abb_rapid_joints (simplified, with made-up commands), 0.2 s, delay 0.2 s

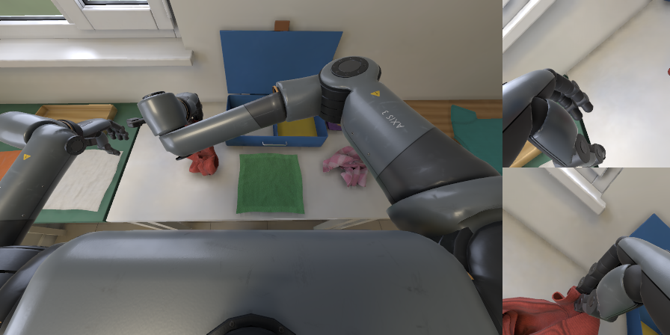R joints 86 12 -88 98 35 -90 109, 508 197 204, 20 0 -98, 98 2 20, 0, tips 16 36 125, 24 50 125, 6 51 126, -13 47 121. L joints -26 58 18 127 51 -63 17, 445 450 152, 0 1 -100, -100 -1 0, 45, tips 17 -16 124, 26 -78 125, 6 -77 125, -15 -78 121. Torso joints 671. Base. Head 0 63. Camera 113 0 625, 45 0 -89, 0 -100 0
T_ROB_R: MoveAbsJ [85.9,11.9,-88.4,97.7,35.2,-89.6,108.6], v10, fine, tool0;
T_ROB_R: g_MoveTo 0.0;
T_ROB_R: Set_thumb [15.7,36.2,124.5];
T_ROB_R: Set_index [23.7,49.9,124.8];
T_ROB_R: Set_middle [5.6,50.9,125.9];
T_ROB_R: Set_ring [-12.6,47.3,121.3];
T_ROB_L: MoveAbsJ [-26.2,57.6,18.0,126.9,51.0,-63.0,17.4], v10, fine, tool0;
T_ROB_L: g_MoveTo 45.5;
T_ROB_L: Set_thumb [16.9,-15.7,123.5];
T_ROB_L: Set_index [26.4,-77.9,124.7];
T_ROB_L: Set_middle [5.6,-77.5,124.5];
T_ROB_L: Set_ring [-15.3,-77.7,120.8];
Set_torso [670.7];
Set_base [0.0,0.0,0.0];
Set_head [-0.1,63.0];

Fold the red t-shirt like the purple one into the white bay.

T_ROB_R: MoveAbsJ [89.9,15.9,-86.2,106.3,34.3,-96.2,110.3], v200, fine, tool0;
T_ROB_R: Set_thumb [21.4,71.6,107.9];
T_ROB_R: Set_index [21.7,29.3,114.9];
T_ROB_R: Set_middle [5.6,38.7,119.5];
T_ROB_R: Set_ring [-12.1,47.3,121.3];
T_ROB_L: MoveAbsJ [-26.2,57.7,18.3,127.1,51.2,-63.3,17.5], v10, fine, tool0;
T_ROB_L: Set_thumb [16.7,-15.5,123.6];
T_ROB_L: Set_index [26.8,-78.4,124.6];
T_ROB_L: Set_ring [-15.6,-77.7,120.8];
Set_torso [668.5];
